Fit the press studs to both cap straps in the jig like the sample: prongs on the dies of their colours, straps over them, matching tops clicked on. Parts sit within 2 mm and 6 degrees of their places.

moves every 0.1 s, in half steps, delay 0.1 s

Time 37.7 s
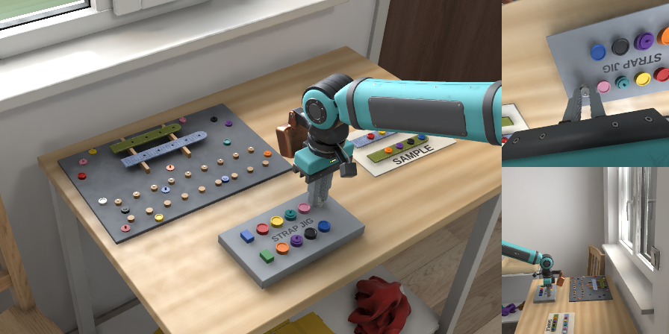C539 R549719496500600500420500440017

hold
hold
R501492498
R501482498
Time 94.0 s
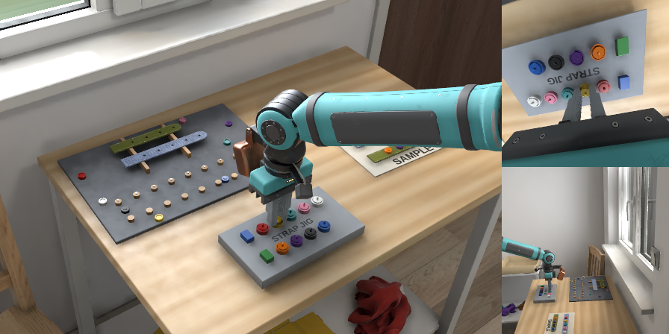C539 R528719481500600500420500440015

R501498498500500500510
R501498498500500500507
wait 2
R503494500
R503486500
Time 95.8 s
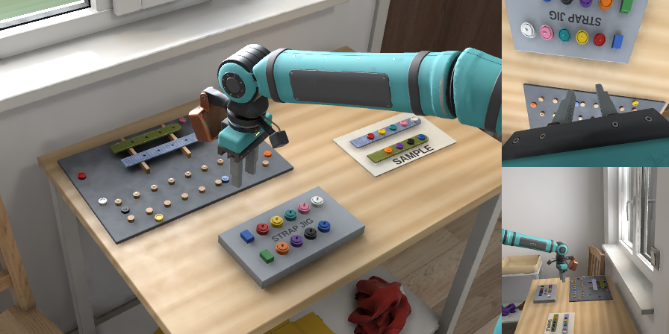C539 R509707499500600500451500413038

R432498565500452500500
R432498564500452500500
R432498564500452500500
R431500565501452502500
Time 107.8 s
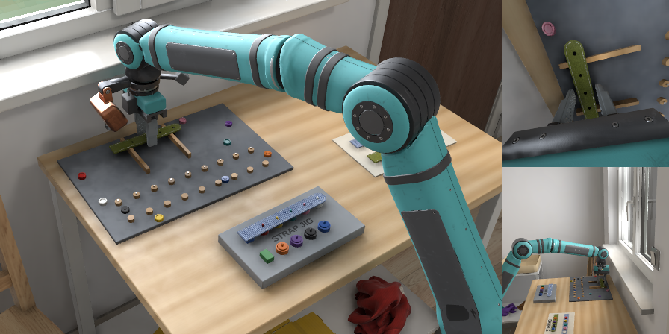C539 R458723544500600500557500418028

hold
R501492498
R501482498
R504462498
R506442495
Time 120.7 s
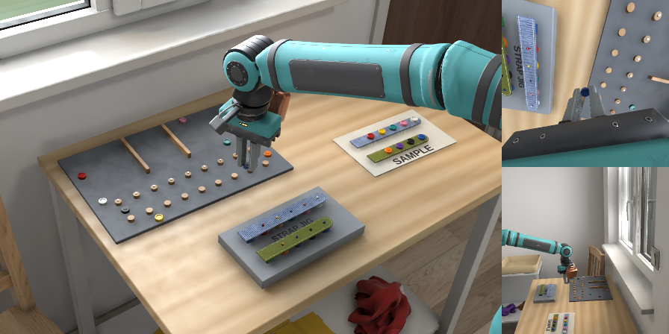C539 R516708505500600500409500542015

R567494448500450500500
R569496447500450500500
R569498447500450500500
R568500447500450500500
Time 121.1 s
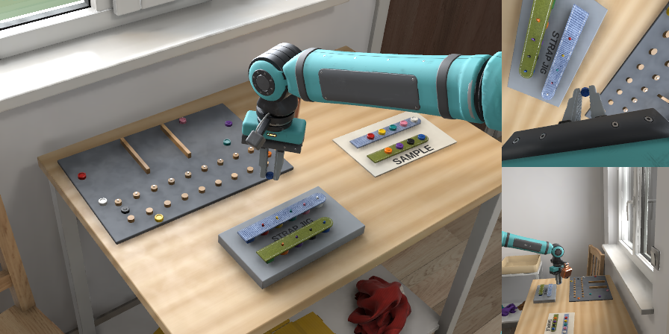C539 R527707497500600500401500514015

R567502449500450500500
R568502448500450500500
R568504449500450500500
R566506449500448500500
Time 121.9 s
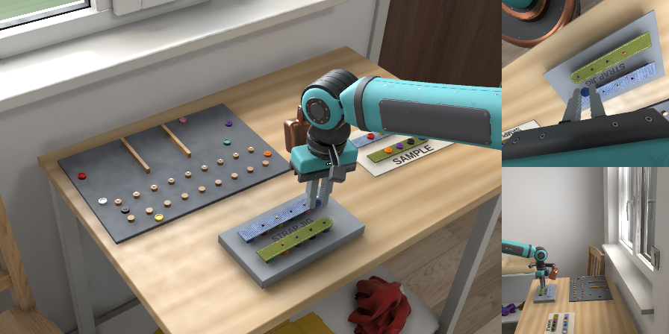C539 R548710481499600500410499457015

R515516488501466498500
R509510494500480500500
hold
hold
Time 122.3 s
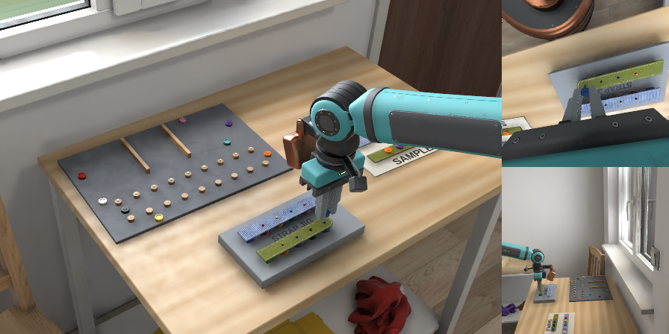C539 R551712479500600500419500441015

hold
hold
R500504500
R500510500
R500520500
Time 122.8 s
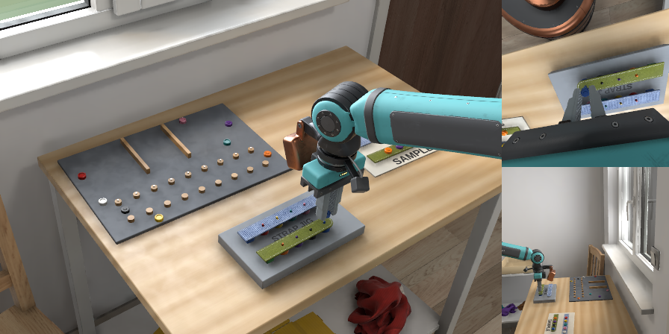C539 R551713479500600500419500441015

R501524498
R501522498
R501516498
R501514498
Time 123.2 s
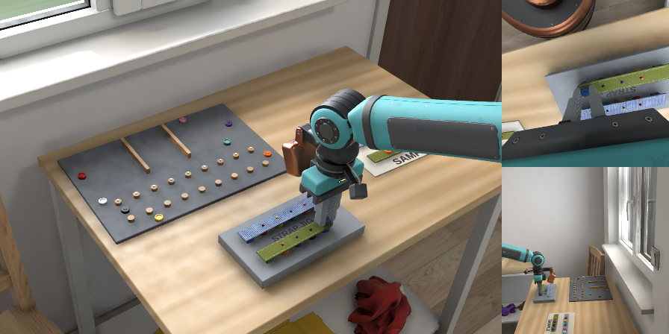C539 R551717479500600500419500441015

R501516498
R501518498
R501524498
R501526498
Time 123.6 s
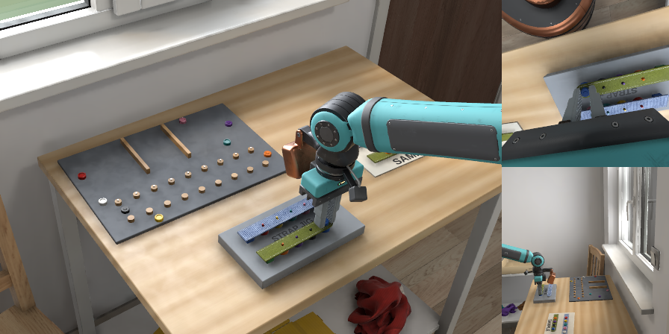C539 R551718479499600500419500441015

hold
R501522498
hold
hold
R502512497
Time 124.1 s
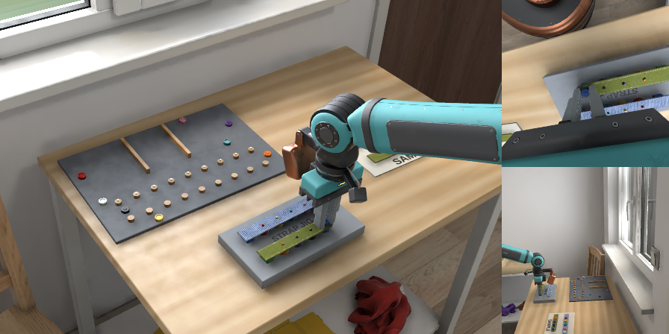C539 R551718479499600500419500441015

R504504495
R504498495
R505494494
hold
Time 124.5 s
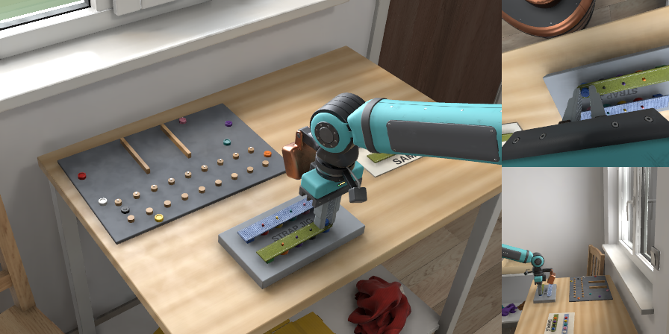C539 R551718478500600500419500441015

R504494495
hold
hold
hold
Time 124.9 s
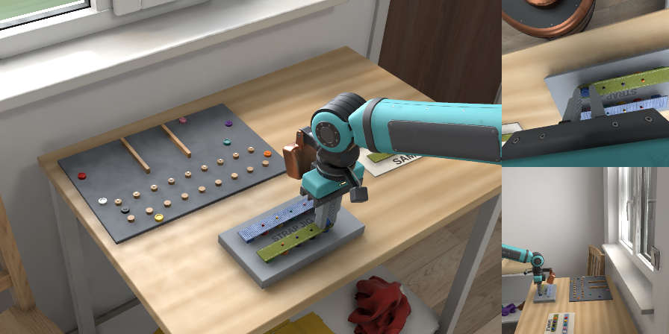C539 R551718478500600500419500441015

R501502498
R501504498
R501506498
R501504498500500500510
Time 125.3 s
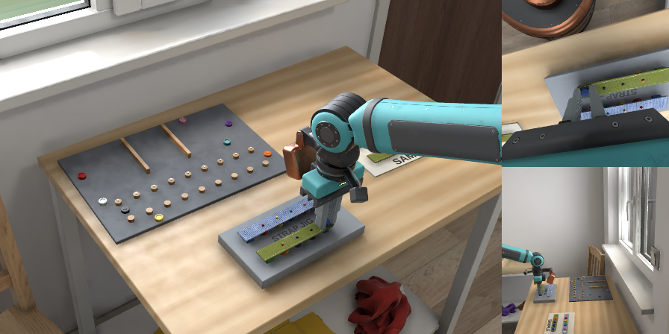C539 R551718478500600500419500441015

R501504498500500500507
hold
hold
R501498498
R501490498
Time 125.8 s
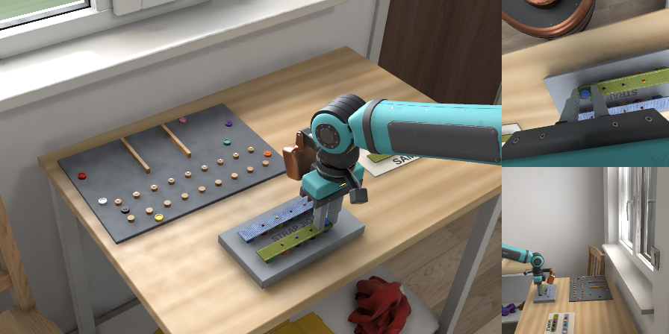C539 R551718478500600500419500441022

R500476500
R490458500
R473446503
R438448507
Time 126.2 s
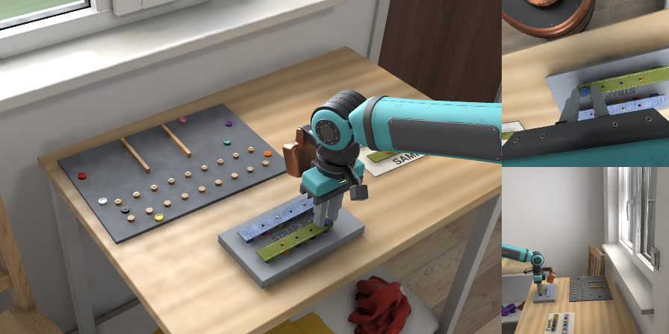C539 R550714478500600500419500441022

R407458511
R381472514
R368482515500500500503
R363490514
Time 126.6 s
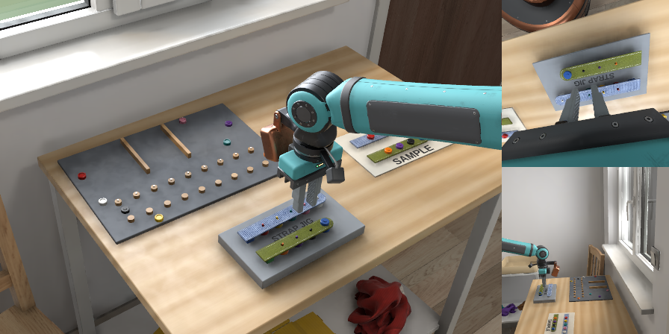C539 R535708480500600500419500441023

R362494515
R364498517
R362498516
R362500515
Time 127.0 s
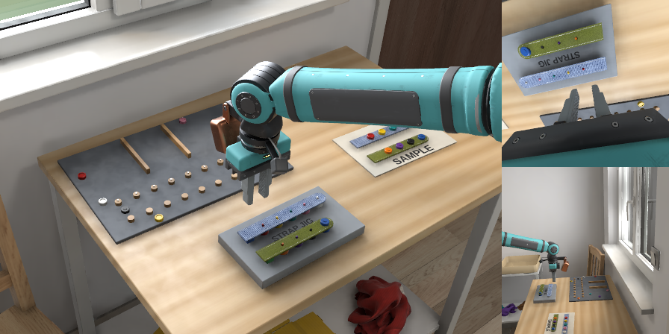C539 R512707483500600500419500441025

R362498516
R362500515
R364500517
R364504517
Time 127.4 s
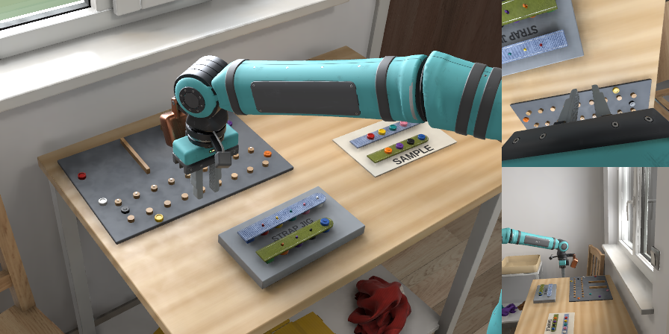C539 R488707486500600500419500441025

R365510515
R372522515
R382532512
R407542511
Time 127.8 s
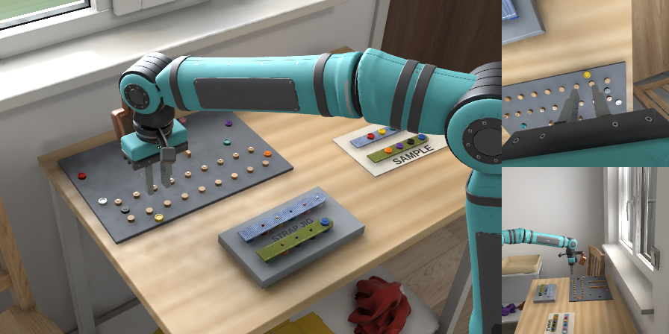C539 R468709488500600500419500441025

R432548508
R462544504
R482534501
R496518502
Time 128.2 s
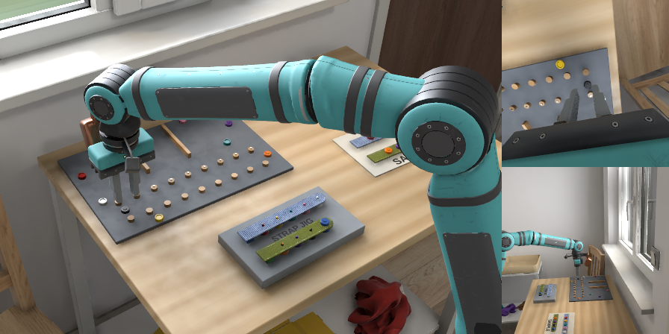C539 R454718490500600500419500441025

hold
hold
hold
hold
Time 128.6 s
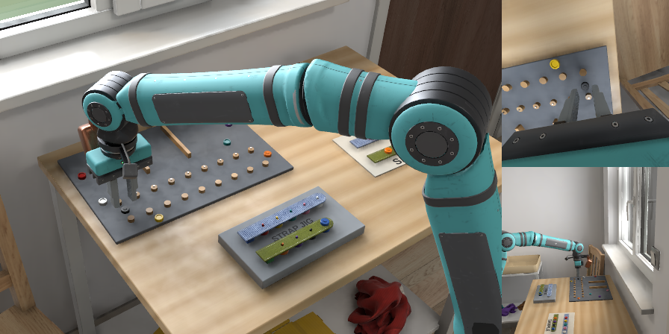C539 R454719490500600500419500441025

R501506498
R501514498
R503522500
R502526501
R502522501
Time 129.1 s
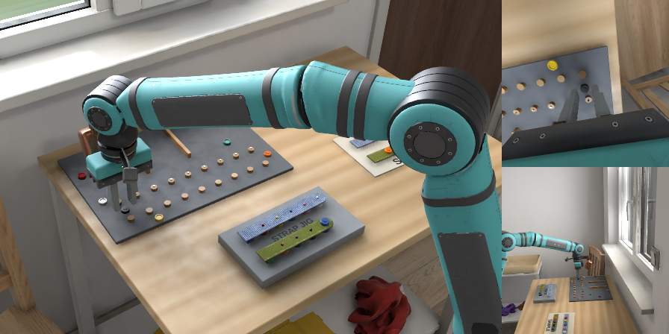C539 R454723490500600500419500441025

R502516501
R503508500
R503502500
hold
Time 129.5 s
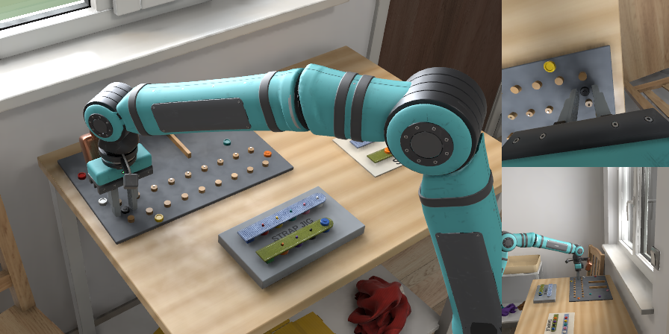C539 R454725490500600500419500441025

hold
R503496500500498500475
hold
hold
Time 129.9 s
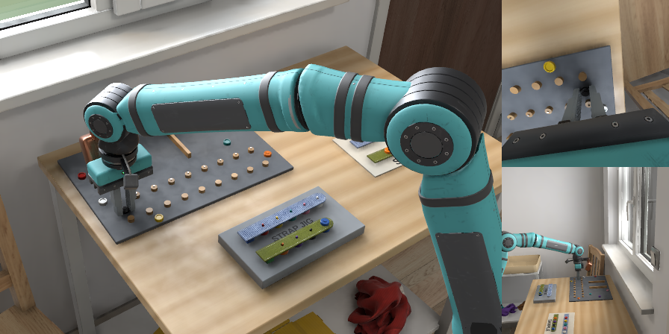C539 R454725490500600500420500440015

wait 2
R502486501
R503472500
R508450499
R518432496
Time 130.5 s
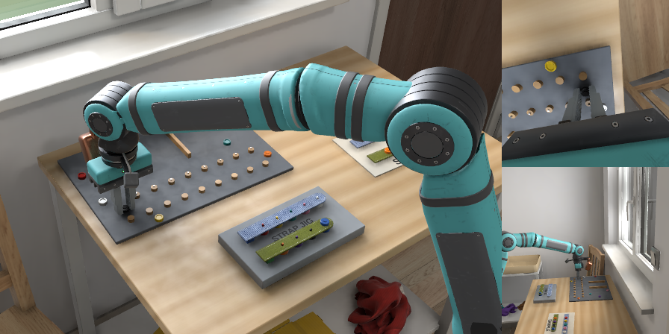C539 R454723490500600500420500440015

R548422493
R581422485
R613436479
R632456476
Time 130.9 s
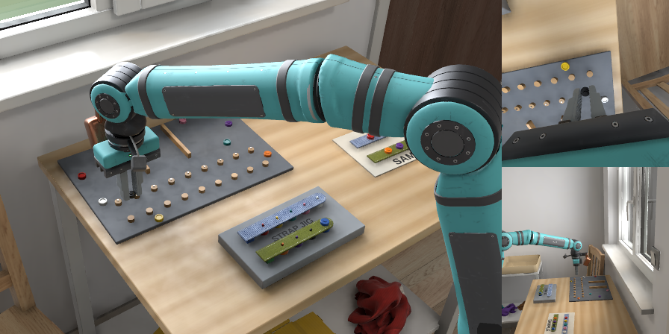C539 R462711488500600500420500440015

R642476476
R646488474
R648494473
R648498473
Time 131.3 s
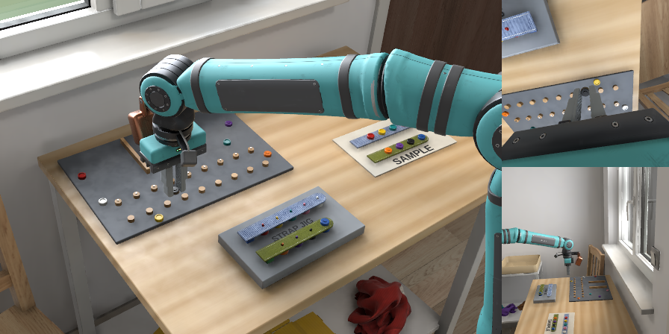C539 R485707484499600500420500440015

R648498473
R648498473
R648498473
R648500473
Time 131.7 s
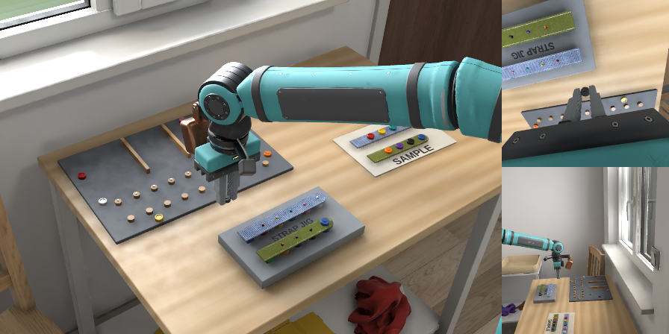C539 R510707480499600500420500440015

R642504474
R634508475
R614514478
R593518482
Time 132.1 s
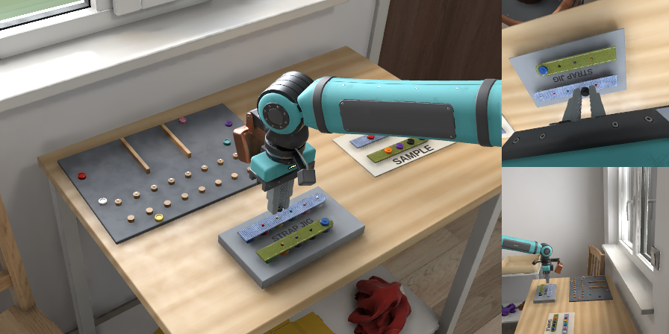C539 R533708476499600500420500440015

R562520487
R539520492
R518514496
hold
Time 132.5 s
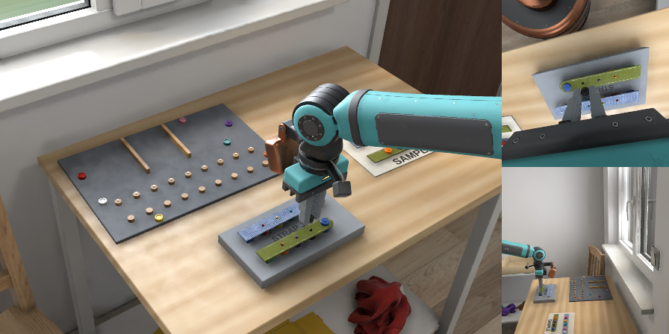C539 R543711474500600500420500440015

hold
hold
R501486498
R504474501
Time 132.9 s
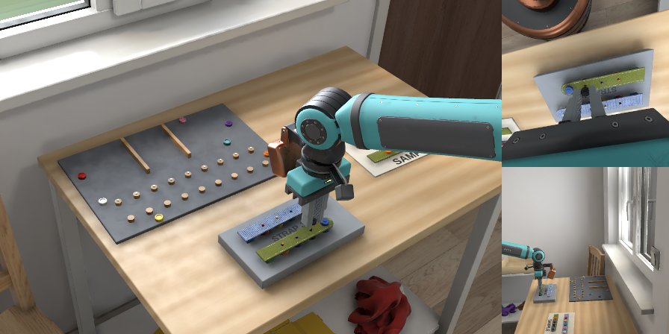C539 R544712474500600500420500440015

R520468513
R540470530
R564482551
R582494564
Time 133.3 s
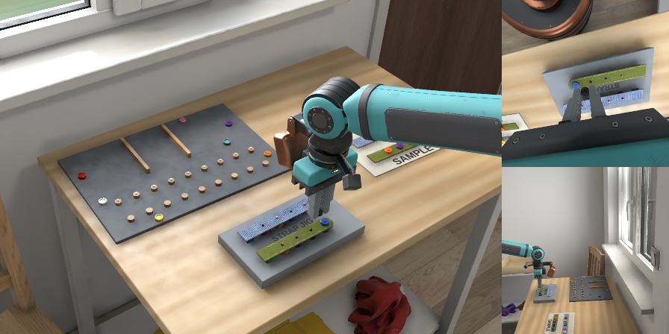C539 R549708478499600500420500440015

R580516560
R566532549
R542538531
R521534516
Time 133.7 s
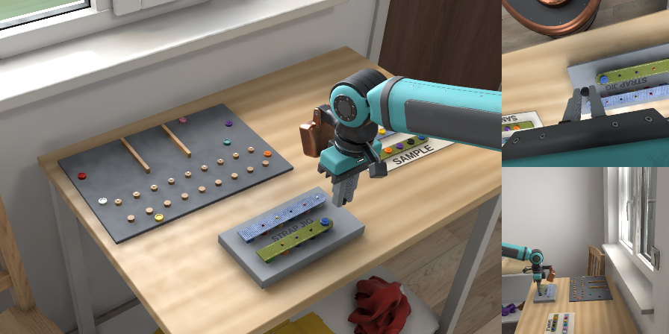C539 R560712487499600500420499440015

R509520504
hold
hold
hold
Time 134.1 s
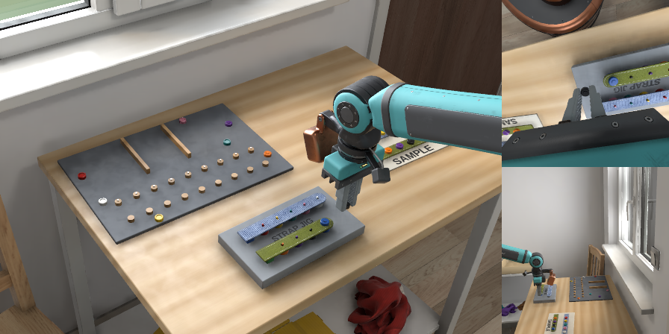C539 R561714487500600500420500440015

R501508498
R501518498
R501526498
R501526498
R501524498
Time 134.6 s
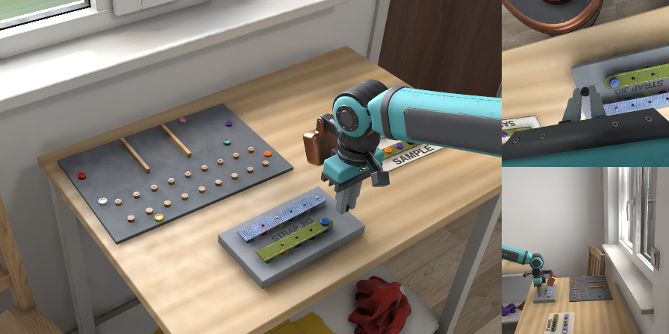C539 R561718487500600500420500440015

R503518500
R503510500
hold
hold
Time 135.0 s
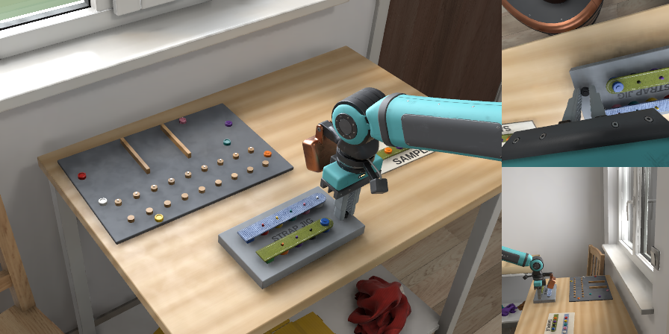C539 R561721487500600500420500440015

hold
R501498498500500500510
hold
hold
hold
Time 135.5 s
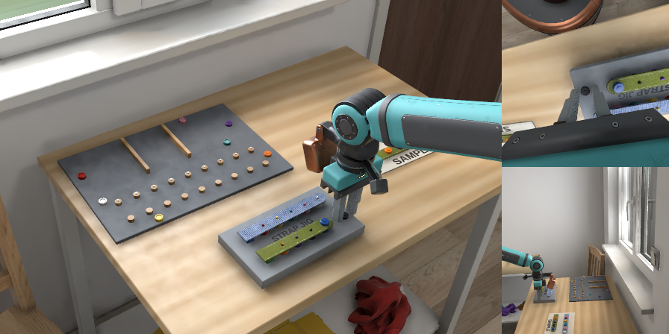C539 R561721487500600500420500440025

R500496500
R500490500
R501480498
R501470498
R502468497
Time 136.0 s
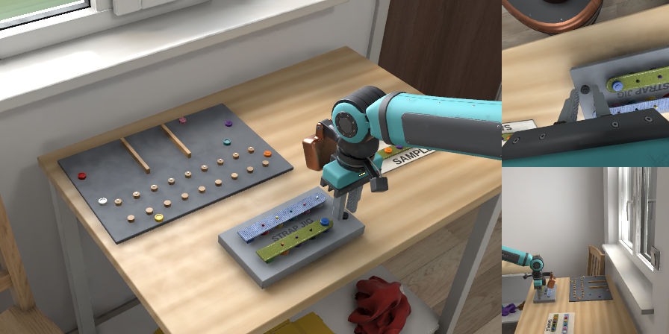C539 R561718487500600500420500440025

R502474497
R504484495
hold
hold
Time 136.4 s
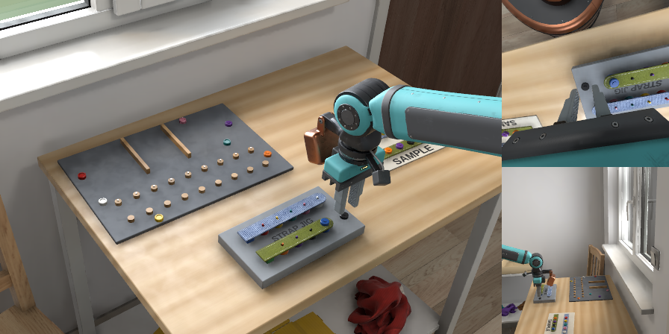C539 R562715487500600500420500440025

hold
R500506500
R499516502
R499524502
R500526500
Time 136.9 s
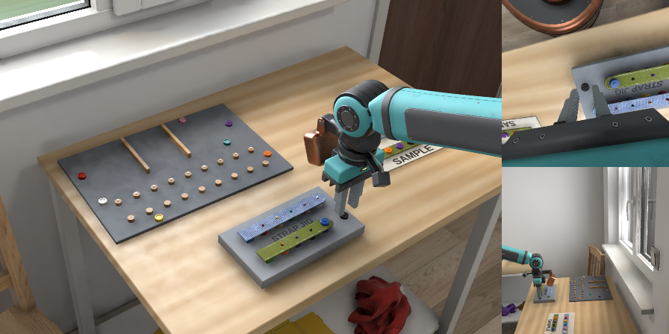C539 R561717487500600500420500440025

R503522500
R503518500
hold
hold
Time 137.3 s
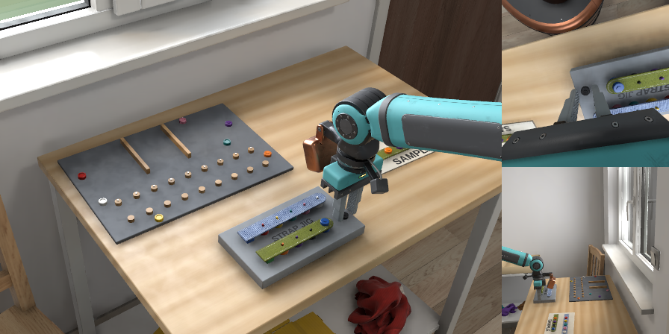C539 R561721487500600500420500440025

hold
hold
R501498498500500500474
hold
hold
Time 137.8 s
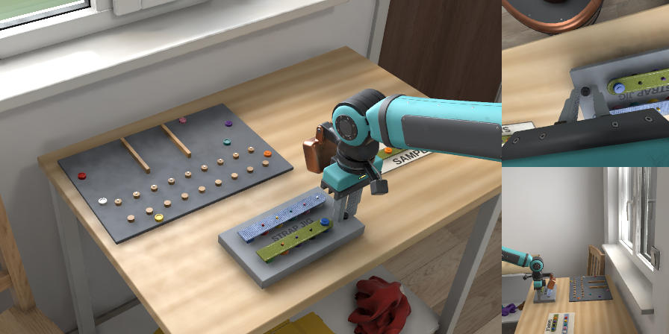C539 R561721487500600500420500440015

hold
R501494498
R501484498
R500468497
R498450496
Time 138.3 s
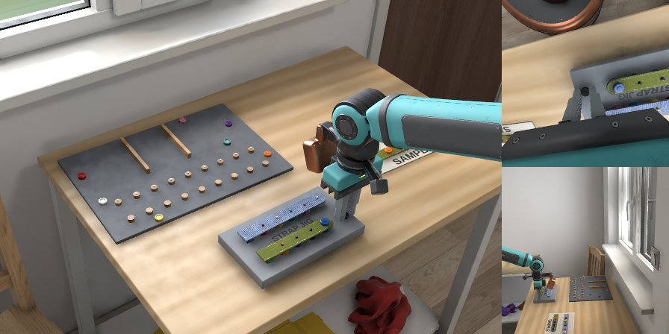C539 R561720487500600500420500440015

R485436486
R464432471
R443444455
R429466442
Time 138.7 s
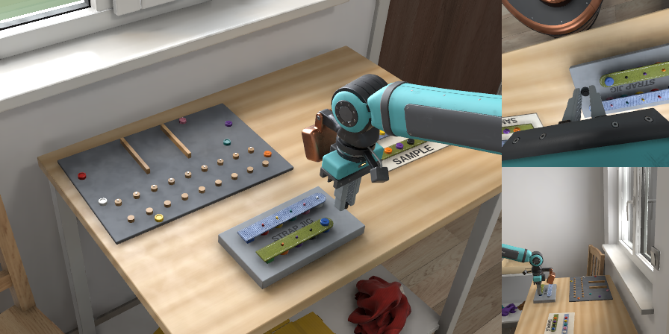C539 R558710484500600500420500440015

R426492442
R437514448
R456524462
R475526476
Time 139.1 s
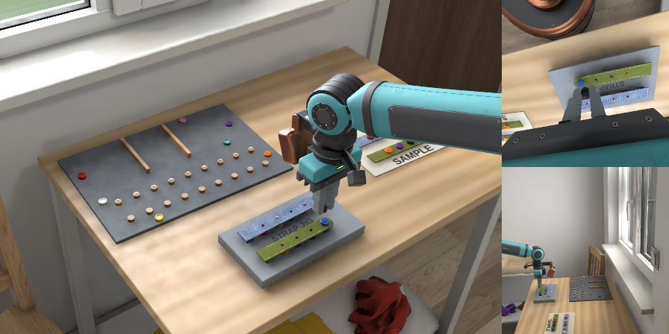C539 R547708476500600501420501440015

R488520489
hold
hold
R501500498
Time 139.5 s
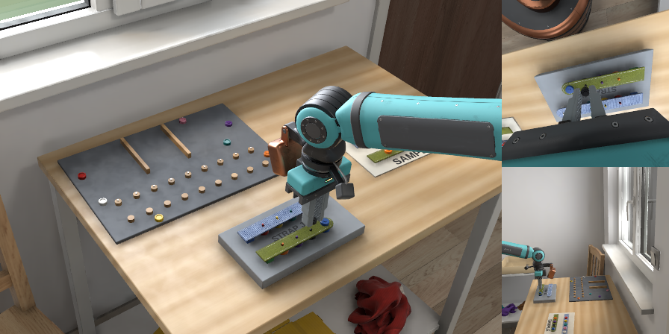C539 R544712474500600500420500440015

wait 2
R500502500
R500508500
R500516500
R501522498
